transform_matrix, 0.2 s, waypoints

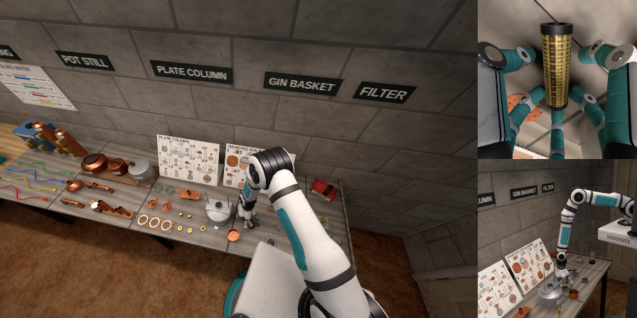R 371 332 781, 0 0 -100, 0 100 0, 63, tips 0 -53 146, 50 -16 146, 13 18 147, -26 35 146, -22 -7 148. Base. Camera 11 221 1812, 57 25 -79, 41 -91 0
matrix: -1.000 -0.003 -0.003 0.371 -0.003 1.000 -0.002 0.332 0.003 -0.002 -1.000 0.781; gripper: 0.063; thumb: 0.000 -0.053 0.146; index: 0.050 -0.016 0.146; middle: 0.013 0.018 0.147; ring: -0.026 0.035 0.146; little: -0.022 -0.007 0.148
base: 0.000 0.000 0.000

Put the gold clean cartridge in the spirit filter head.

matrix: -1.000 -0.003 -0.003 0.370 -0.003 1.000 -0.002 0.330 0.003 -0.002 -1.000 0.795; gripper: 0.062; middle: 0.011 0.016 0.147; little: -0.021 -0.007 0.147
